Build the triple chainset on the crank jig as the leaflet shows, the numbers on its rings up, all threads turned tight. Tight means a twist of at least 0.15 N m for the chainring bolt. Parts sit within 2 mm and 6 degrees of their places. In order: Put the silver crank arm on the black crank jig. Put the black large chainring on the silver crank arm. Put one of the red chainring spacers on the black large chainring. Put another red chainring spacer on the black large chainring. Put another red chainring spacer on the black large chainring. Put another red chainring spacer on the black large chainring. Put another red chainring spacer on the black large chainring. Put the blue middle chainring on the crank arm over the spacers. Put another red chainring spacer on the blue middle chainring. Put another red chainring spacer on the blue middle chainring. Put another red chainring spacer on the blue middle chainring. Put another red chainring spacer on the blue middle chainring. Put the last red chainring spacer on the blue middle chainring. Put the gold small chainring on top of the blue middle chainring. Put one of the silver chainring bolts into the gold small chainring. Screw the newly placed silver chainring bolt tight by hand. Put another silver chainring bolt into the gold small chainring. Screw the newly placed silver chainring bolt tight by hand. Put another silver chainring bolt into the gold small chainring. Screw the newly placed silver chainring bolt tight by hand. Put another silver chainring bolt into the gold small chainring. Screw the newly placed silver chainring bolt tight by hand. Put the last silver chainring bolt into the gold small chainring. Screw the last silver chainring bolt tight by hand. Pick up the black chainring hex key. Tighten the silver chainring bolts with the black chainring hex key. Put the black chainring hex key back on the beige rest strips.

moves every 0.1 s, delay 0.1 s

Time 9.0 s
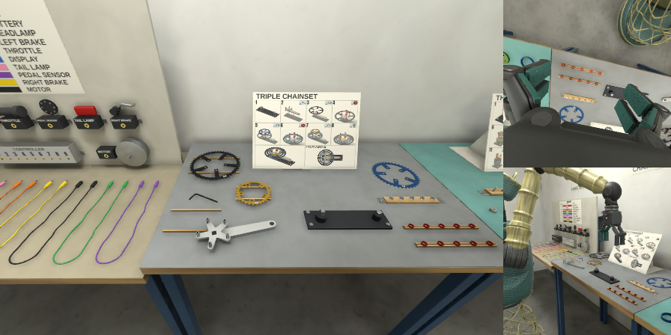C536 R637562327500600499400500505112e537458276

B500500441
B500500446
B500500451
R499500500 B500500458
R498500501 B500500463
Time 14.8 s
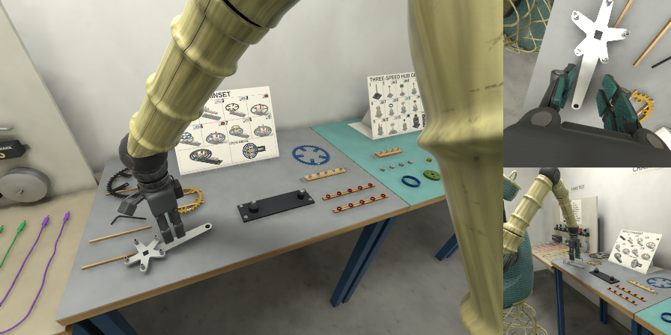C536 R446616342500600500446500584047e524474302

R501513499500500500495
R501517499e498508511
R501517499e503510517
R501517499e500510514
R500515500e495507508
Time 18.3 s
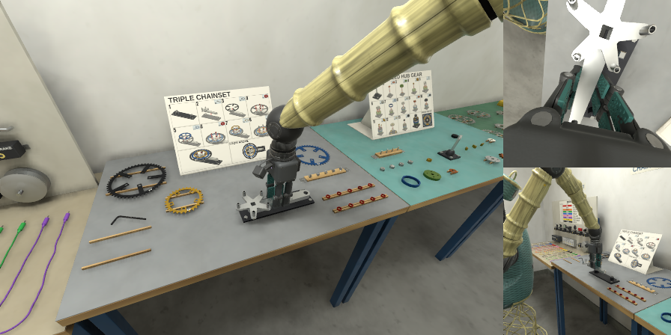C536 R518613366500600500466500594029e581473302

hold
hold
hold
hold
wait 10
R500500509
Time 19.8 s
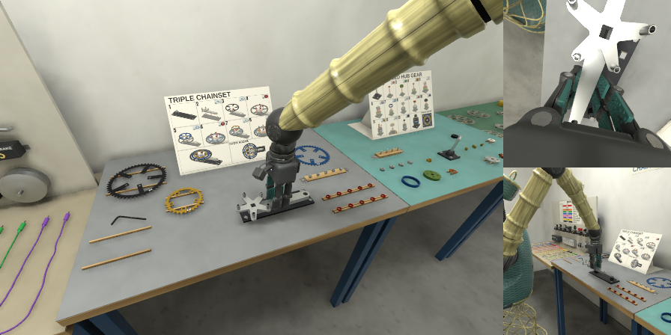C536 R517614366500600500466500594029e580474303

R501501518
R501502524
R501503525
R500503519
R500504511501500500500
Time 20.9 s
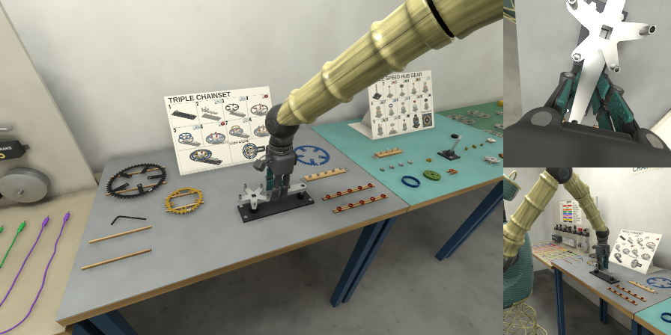C536 R518616378500600500466500594029e579479310

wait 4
R500500500
R499501500
R499502500
R500502500
R500502500
R500503500
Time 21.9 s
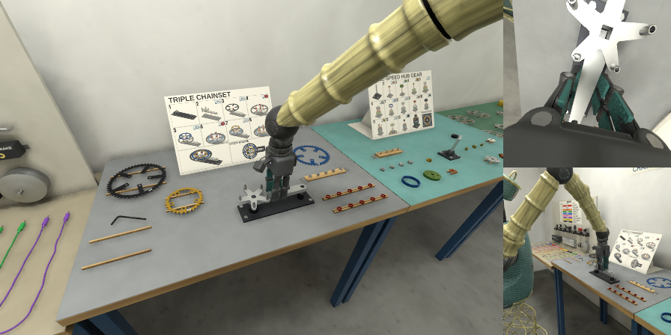C536 R518617378500600500466500594029e579479311

R500503500
R500503499
R500502499
R500503500
R500504500
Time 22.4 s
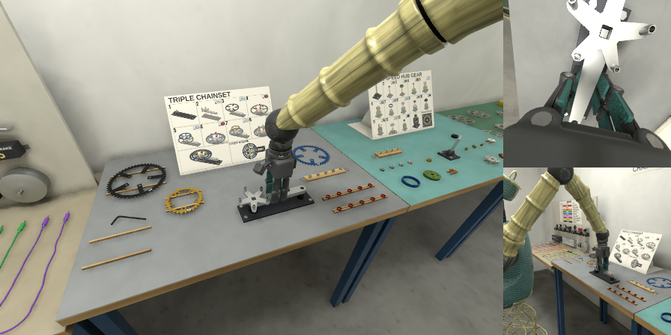C536 R518619378500600501466500594029e578480312

R500505500
hold
R499500500
hold
hold
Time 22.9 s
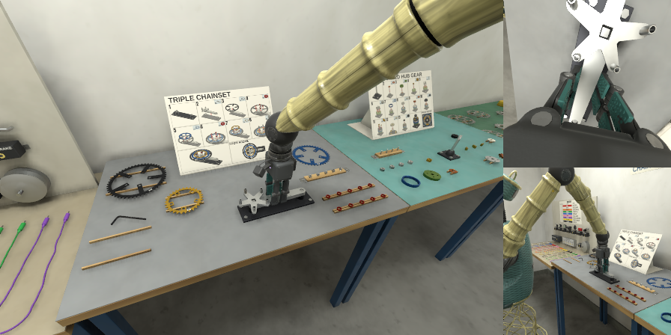C536 R518621378500600500466500594029e577481313

hold
R500500499500500500513
hold
hold
hold
hold
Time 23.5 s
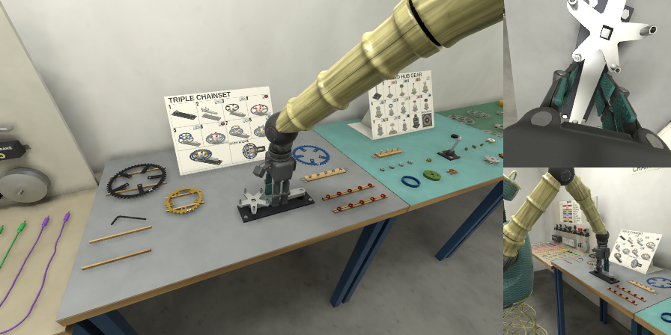C536 R518621378500600500466500594042e577480313

hold
R500493500
R500486500e507496493
R500479500e509495490
R500477500e508493489
R499480500
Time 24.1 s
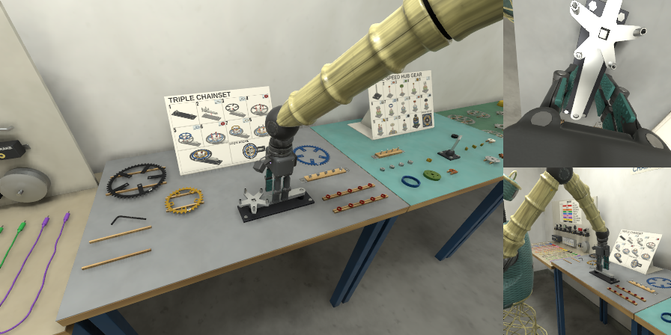C536 R518616378500600500466500594042e579479310

R499485500
R500493500
R500498500
hold
hold
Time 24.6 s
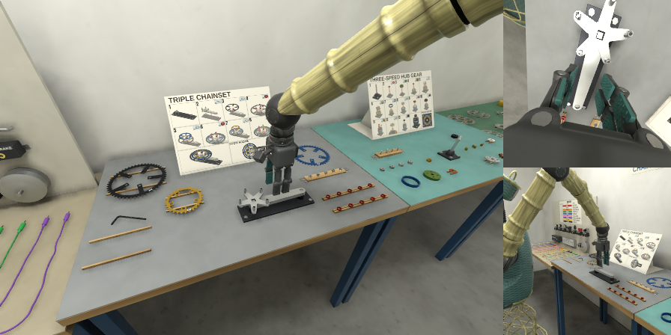C536 R518609378500600500466500594042e581477307

hold
Re515508505
Re528516510
R501501500e532519511
Re531521511
Re530523512
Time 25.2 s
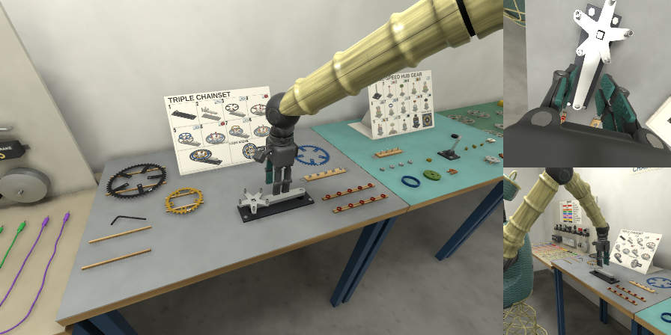C536 R518609378500600500466500594042e590482310

Re529524512
Re529526512
R500501500e528528512
Re527529512
Re525530512
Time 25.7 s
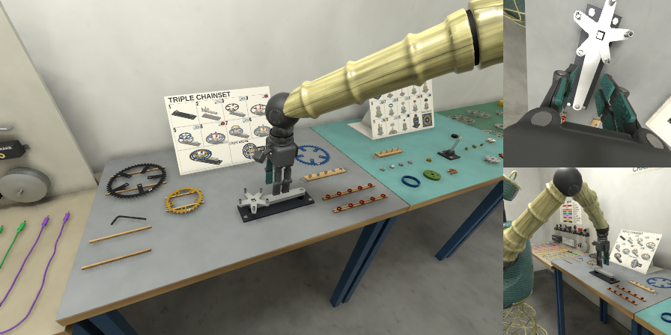C536 R518609378500600501466500594042e606495317

Re524531512
Re522532512
Re520533512
Re519534511
Re517535511
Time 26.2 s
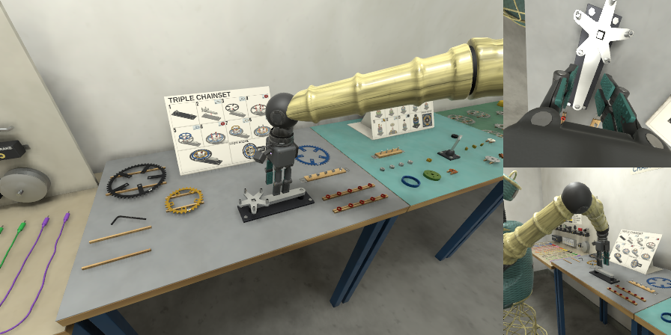C536 R518609378500600501466500594042e618513323

R499501499e515535511
Re514534510
Re512536510
Re510537510
Re508537510
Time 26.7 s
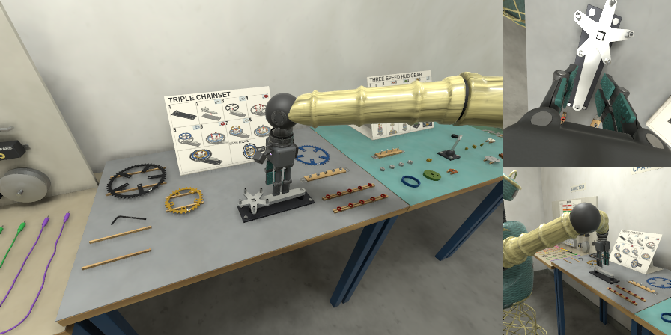C536 R518609378500600501466499594042e626532329

Re507536509
Re505537509
Re503538509
Re502528506
hold
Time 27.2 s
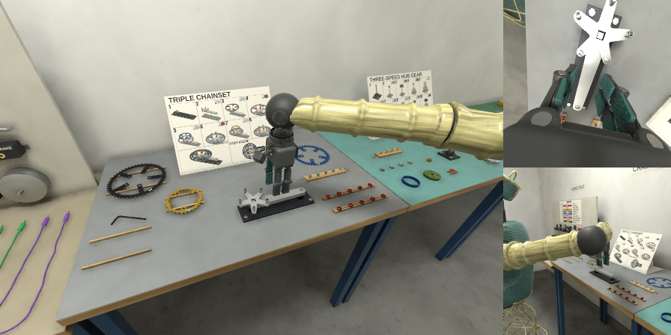C536 R518609378500600501466499594042e630552334

R499500500
hold
hold
hold
hold
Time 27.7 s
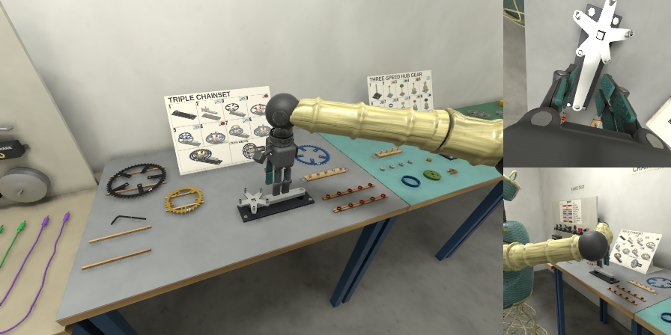C536 R518609378500600501466499594042e630555334

hold
hold
R495498500500494500500
R489497501500487500500e491502507
R482498503500479499500e486503511
R476500504500472499497e478503515
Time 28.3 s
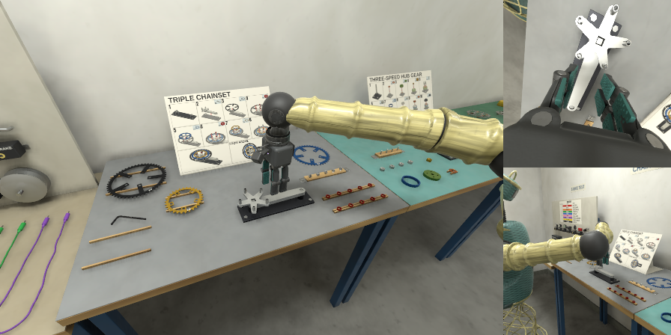C536 R515609379500600501454499589042e629555336

R469500505499465500500e474503517
R466500505499461500496e471504518
R465500505500459500500e469504518
R465500505500459500500e469505517
R465500506500459500500e469505516
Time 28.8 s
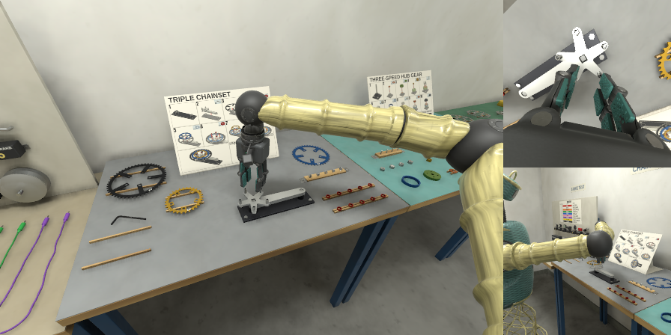C536 R500609381500600500411500546038e614557345

R466500506500459500497e470504514
R465500506500459500500e468505514
R465500505500459500500e468506513
R465500505500459500500e467506512
R466500505500459500500e469504510
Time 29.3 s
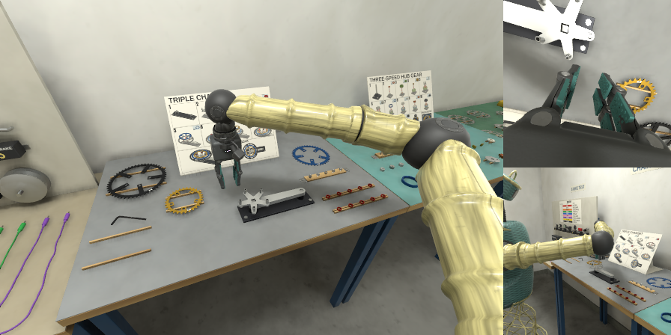C536 R479609385501600500407500462035e596560353

R466500505500459500500e469504509
R465500505500459500496e466505509
R465500506500459500500e465505508
R465500506500458500495e467503506
R465500505500458500500e467503505
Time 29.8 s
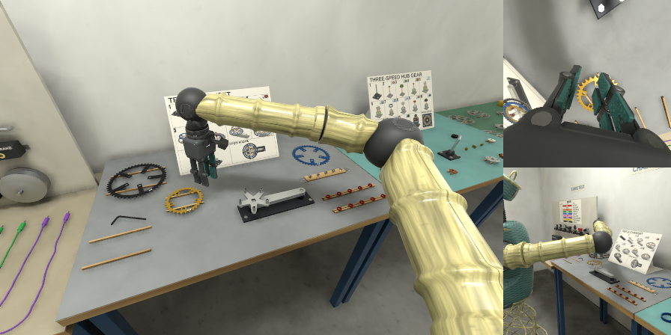C536 R460609388501600499460500408031e578562358

R466500505500459501500e468502504
R465500505500459501500e468503503
R466500505501459500500e467503502
R466500505501459500500e466502501
R465500506500459500496e465503500
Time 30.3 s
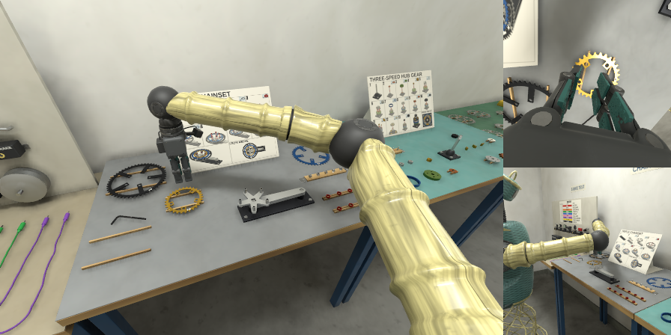C536 R441609390500600500537500407030e559563360

R465500506500459500500e464502499
R465500505500458500495e463503498
R466500505500459500500e466502496
R466500505500459500500e464500495
R466499505500459500500e463501494
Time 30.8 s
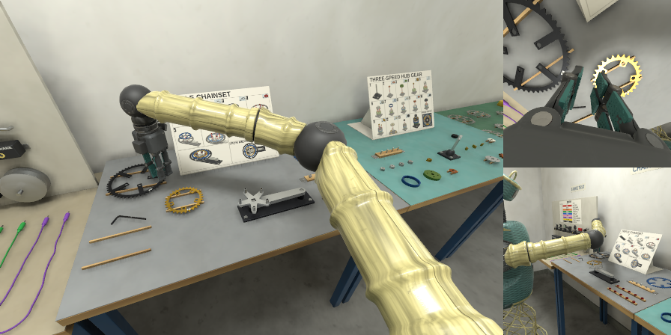C536 R422609393501600499592499460025e538565359

R466499505501459501500e465499493
R466500506501459501500e462500492
R467501506500460500497e463501489
R470508505500464500500e466504490
R476517503501471500500e475508492
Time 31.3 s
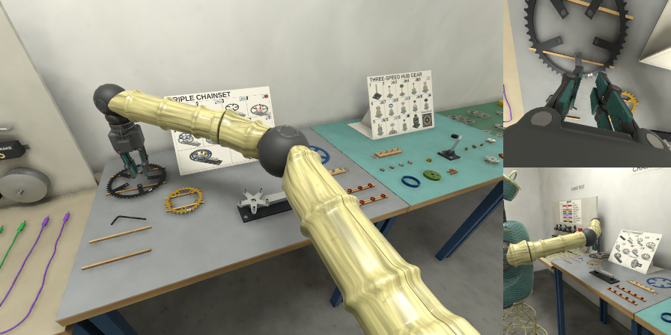C536 R404609396501600499594500534023e517565355

R487525503501483501500e488512497
R496530501e499516501
R500524501e503514502
R500514500500500500500e501509501
R500507499
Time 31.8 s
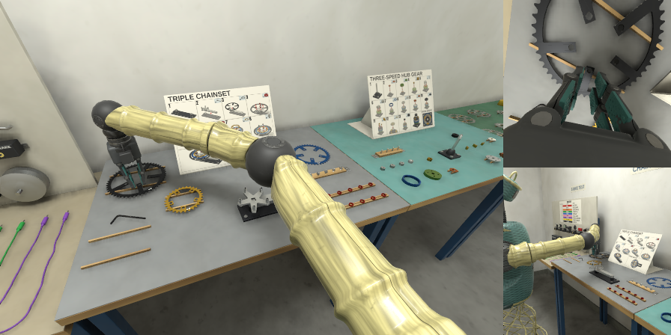C536 R398621397500600500585500553022e510571353

hold
hold
hold
hold
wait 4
R500504501
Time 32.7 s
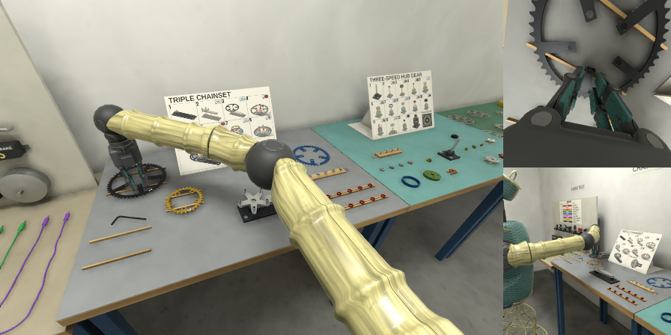C536 R398623397500600500585500553022e510573353

R500508501
R500509501
R500506500
R500505500
R500504500
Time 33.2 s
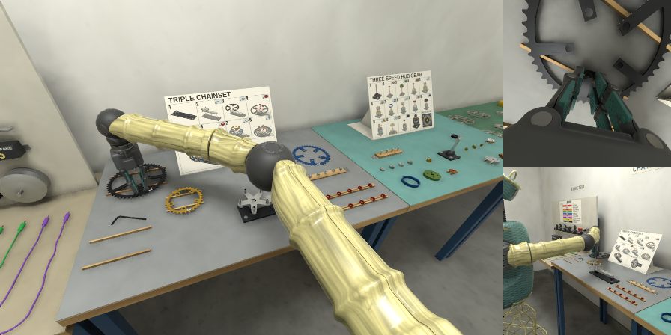C536 R398627397500600500585500553022e510574353

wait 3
R500503500
R500504500
R500505500
R500506500
hold
R501506500500500499478
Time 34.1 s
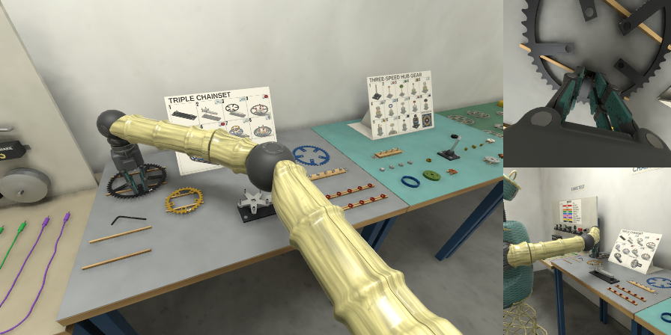C536 R398627398499600500585501553022e510574354

hold
hold
hold
hold
hold
R501496501
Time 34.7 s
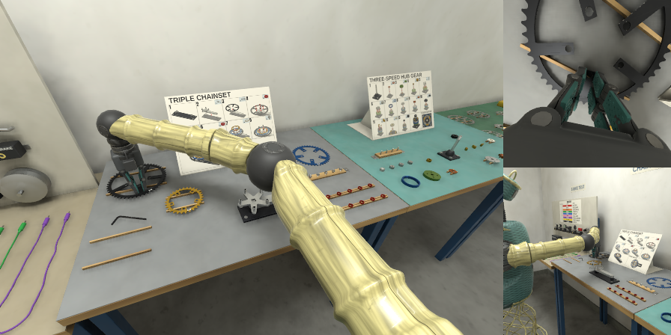C536 R398627398499600500585500553015e511574354

R501484500e499494499
R503466495500501500500e502486501
R507456488500502500500e509478502
R509468486500502500500
R506488492
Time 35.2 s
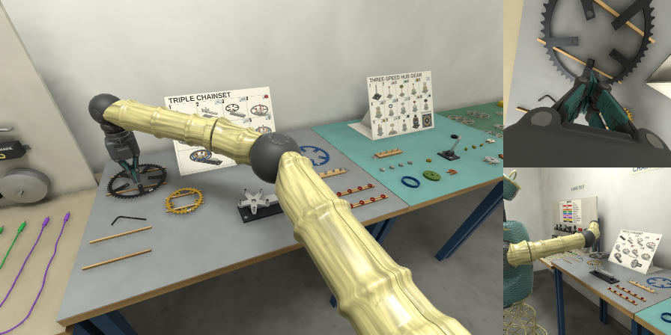C536 R400613395500600501586500551000e513568354

hold
hold
hold
hold
R498507503500500500510
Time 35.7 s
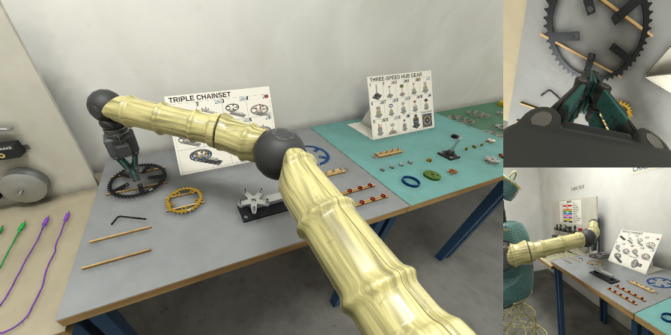C536 R401612393500600500586500551000e515566354

R497514506500499500521
R496519508500498500500
R496520508500498500506e491512499
R497516505
R498511502
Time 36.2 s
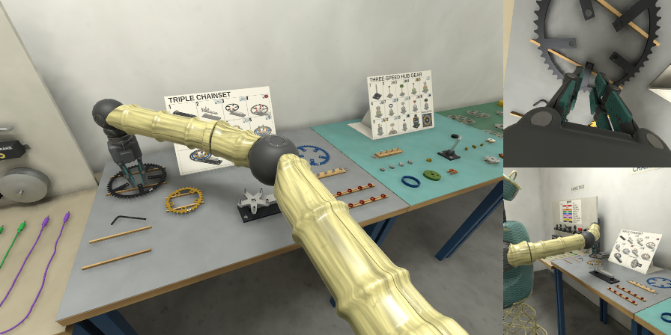C536 R399620397500600500585500553022e512570354

R500505501
hold
hold
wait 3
R499503501
R498507501
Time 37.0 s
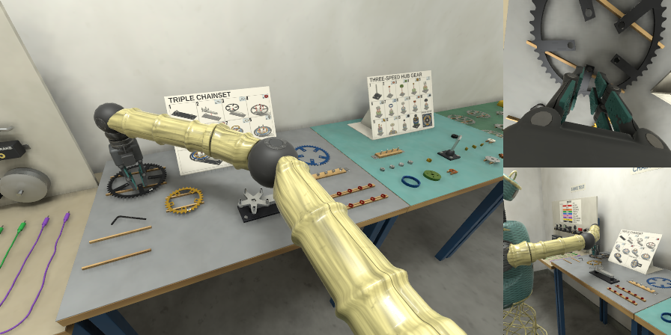C536 R399622397500600500585500553022e512572353

R498509501
R499508501
R500506500
R500505500
R500504500
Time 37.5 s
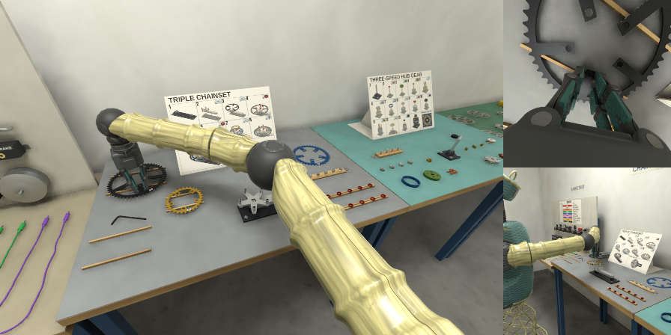C536 R399627398500600500585500553022e511573353

R500503500
Re501504500
hold
hold
hold
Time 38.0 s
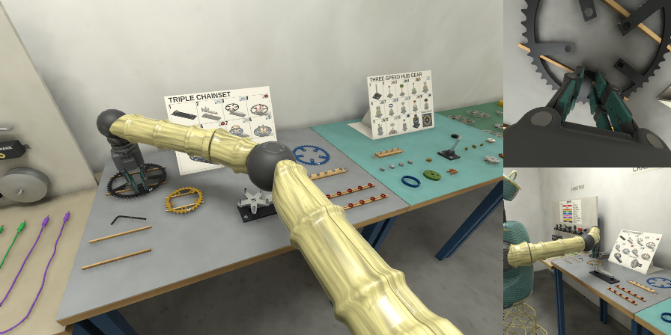C536 R398627398500600500585500553022e511574353

R500503500
R500504500
R500505500
hold
R500506500
R500506500500500499478
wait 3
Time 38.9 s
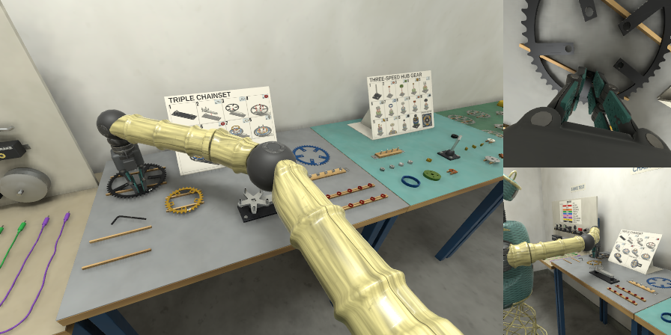C536 R398627398499600500585500553016e511574354

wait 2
R501495500
R501483500e499492499
R503466495e503485500
R507456488500502500500e510479502
R517460474500504500500e525481507
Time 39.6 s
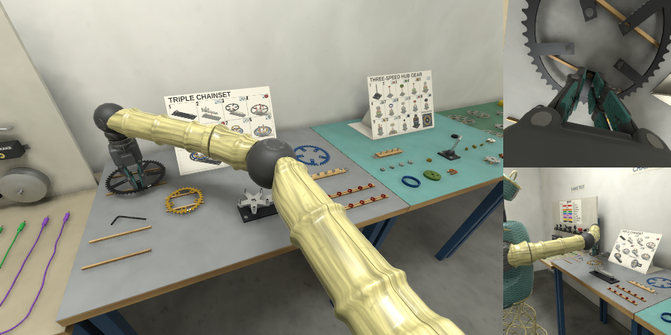C536 R399620397500600500585500553015e511571353

R526472461499506500500
R536485453499507500500
R543495452499508500500e555499511
R550500459498509500500e555507510
R556501469498509499500e558506507
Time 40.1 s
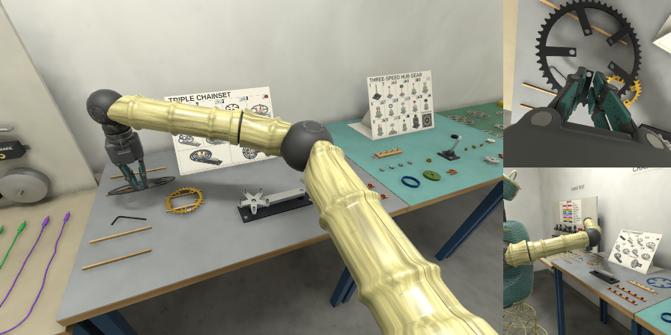C536 R414607377499600502590500543015e533564359

R560501479498509499500e560504504
R563501485498509499500
R564500489499509500500e564483495
R564500489499509500500
R564500489499508499500e563492489
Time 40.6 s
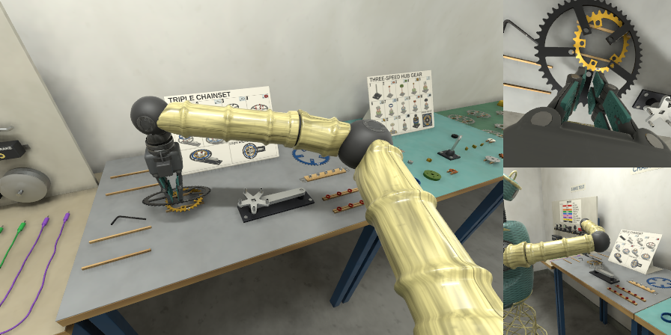C536 R443607366499600501596500529015e567562359

R565501490499508499500e562499486
R564501490498509499500e563501483
R563500489499509500500e561503480
R560500491499508499500e556504479
R554501492499507499500e550503478
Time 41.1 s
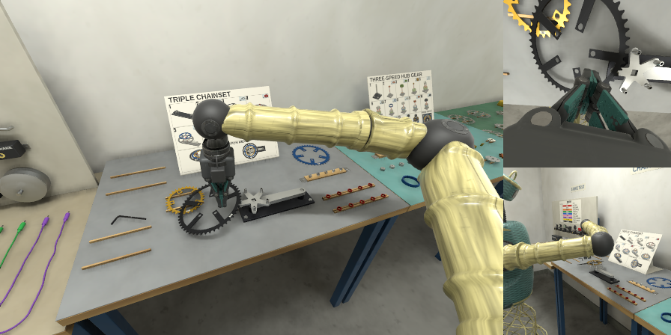C536 R481607360499600501599501512000e602561351

R531502495
hold
hold
hold
R501499500
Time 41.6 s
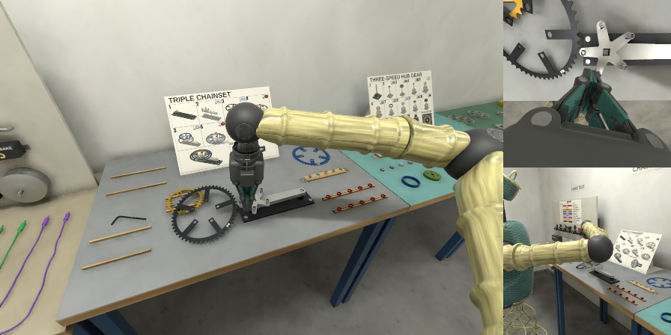C536 R496608358500600500600500505000e615562345

R500500500
hold
hold
hold
hold
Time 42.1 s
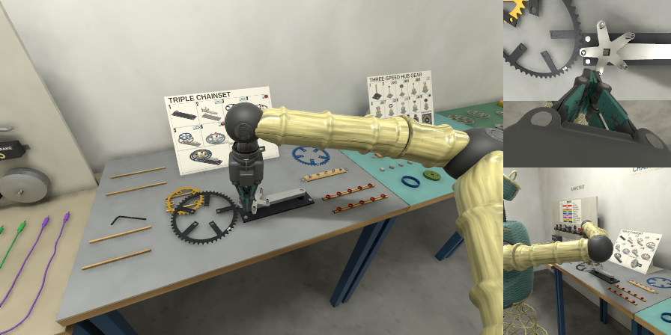C536 R495608358500600500600500505000e615562345

hold
hold
hold
hold
hold
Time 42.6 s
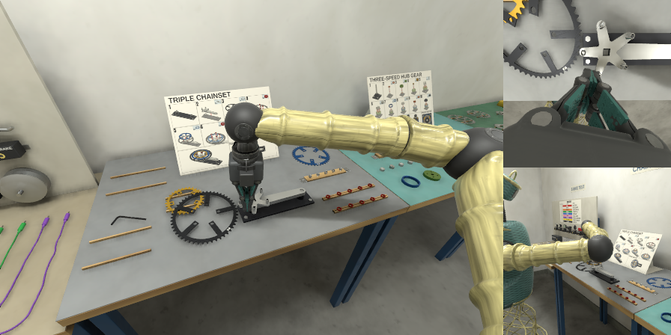C536 R495608358500600500600500505000e615562345

hold
hold
hold
R499500499
R492500499500503500500
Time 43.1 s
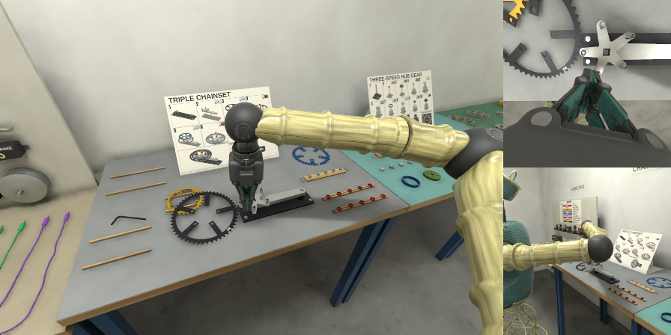C536 R495608358500600500600500505000e615562345

R484500499501507501510
R473500498501512501508e478496510
R464501497501516501510e469498514
R455502496501519502500e460497516
R450502496501522503513e456494515
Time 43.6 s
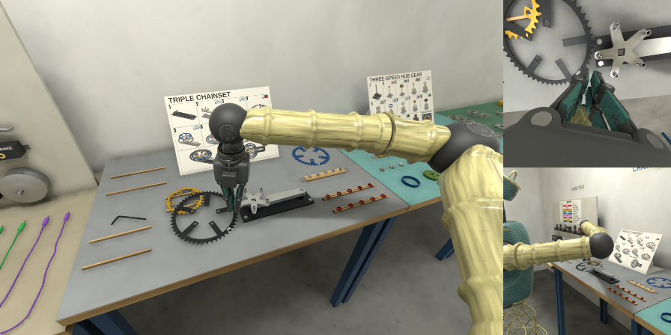C536 R484608357499600501599501489006e605560350

R447501495501523503500e453493514
R449503496501522503503e454495512
R458512496500518502500e462502510
R470522497500514502500e473508507
R485528499e488512504
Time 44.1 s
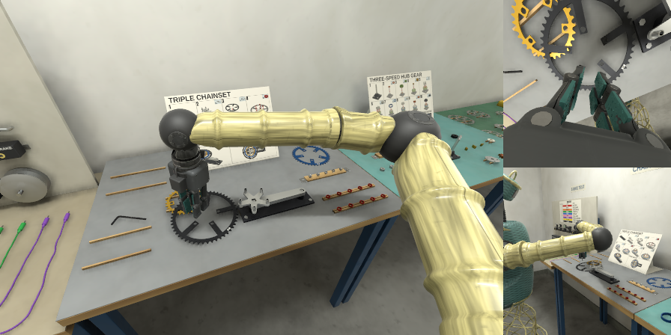C536 R458611355496600503587505451022e581558357

R496528500500502501500e498517503
R500521500
R500513500
R500506499
hold
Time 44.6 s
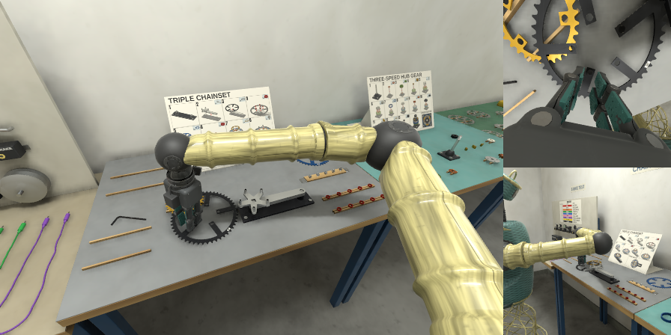C536 R454623355495600503584506445022e578564358

hold
hold
hold
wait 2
R500504500501500500500
R500507500
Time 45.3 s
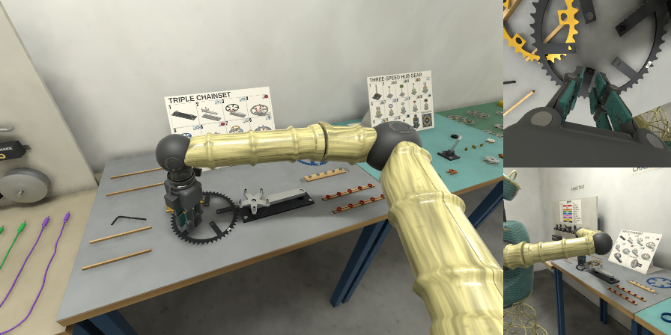C536 R454623355495600503584506446022e578564358

R500508500501500500500
R500507500
R499506500e500507501
R499504500
R500504500
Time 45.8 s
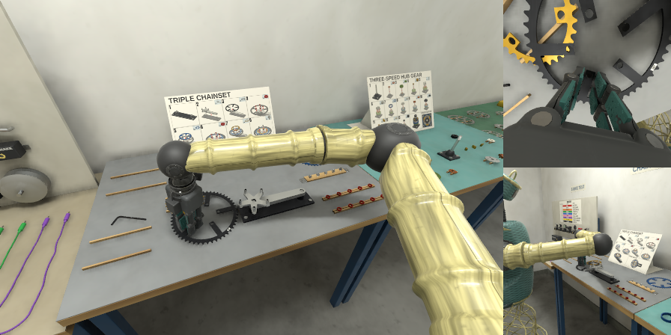C536 R454627355495600504584507446022e578566359

R500504499
hold
hold
R500500500500500500478
hold
